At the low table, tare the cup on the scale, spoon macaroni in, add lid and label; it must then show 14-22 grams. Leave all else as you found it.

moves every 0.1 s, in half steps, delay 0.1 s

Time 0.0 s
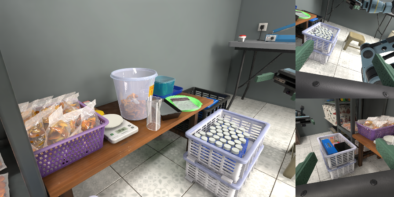C521 R596539370405507469468483593110e694517329 L514555271566507575575492434110e526509187

hold
L500492500
L500478500
L500454500
L501430499
L501414499
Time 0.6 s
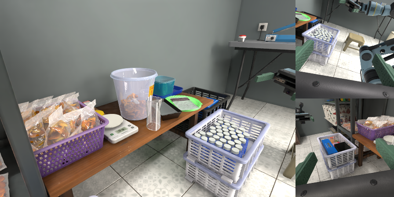C521 R596539370405507469468483593110e694517329 L514546271566508575575492434110e525505182

L503406500
L501406501
L500408500
L501428499
L501452499
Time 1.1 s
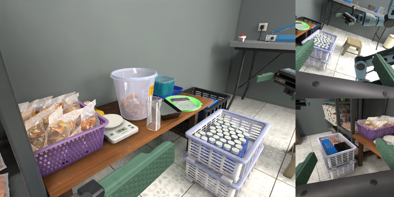C521 R596539370405507469468483593110e694517329 L514522272566508575575492435110e523492173

L500474500
hold
L500498500
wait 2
B501500497
B504501491
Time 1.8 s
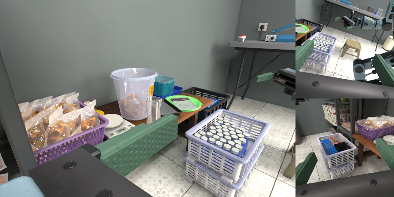C521 R596539370405507469468483593110e694517329 L514518272566507575575492435110e522491172

B507501482
B511502472
B514503463
B517503455
B521503447
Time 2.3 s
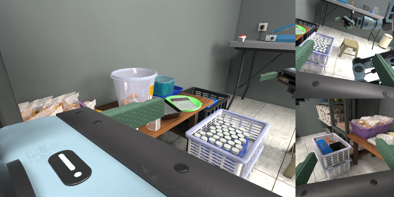C521 R601539374403507477476483596110e695517325 L511518283572507569570492429110e511491183

B523503441
B525503434
B527504429
B529504425
B530504424
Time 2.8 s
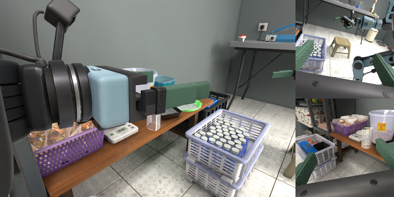C521 R619539384400507503502483599110e697516310 L508518320588507548548492413110e479491228

B530504422
B530504421
B530503421
B530503423
B530504424
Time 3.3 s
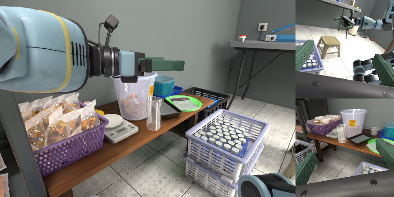C521 R641539389406507533531483593110e694516296 L516518361598507519520492402110e461491283

B527504429
B525504435
B523503440
B521503447
B518503454
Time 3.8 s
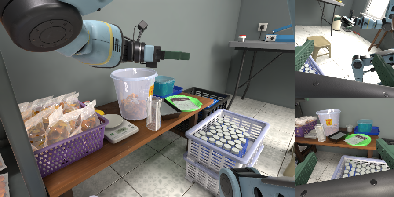C521 R659539389416507554553483583110e689516287 L531518391600507496496492400110e459491322

B514502462
B511502471
B508501479
B504501488
hold
